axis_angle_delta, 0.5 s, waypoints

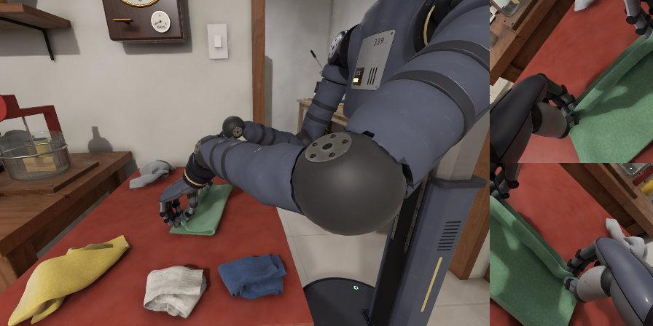R 543 -136 825, 0 0 -100, 100 8 0, 2, tips 14 42 122, 21 59 126, 4 61 125, -13 53 121, -28 55 109. L 571 45 824, 0 1 -100, -93 37 0, 0, tips 18 -44 122, 21 -61 125, 4 -58 124, -12 -54 122, -28 -57 109. Base. Camera 417 548 1161, -1 -94 -35, -100 2 -3

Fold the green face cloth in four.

right position: 0.3 0.1 0.0; rotation: -0.48 -0.78 -0.39 0.1; gripper: 0.0; thumb: 0.2 0.6 -0.2; index: 0.0 -0.9 -0.3; middle: 0.0 -0.4 -0.2; ring: 0.0 0.2 0.0; little: 0.0 0.2 0.0
left position: 0.3 -0.2 -0.1; rotation: 0.13 -0.77 -0.62 0.1; gripper: 0.0; thumb: -0.2 -0.5 -0.2; index: -0.1 0.9 -0.3; middle: 0.1 0.2 -0.1; ring: 0.0 -0.1 0.0; little: 0.0 -0.1 0.0
base: 0.0 0.0 0.0
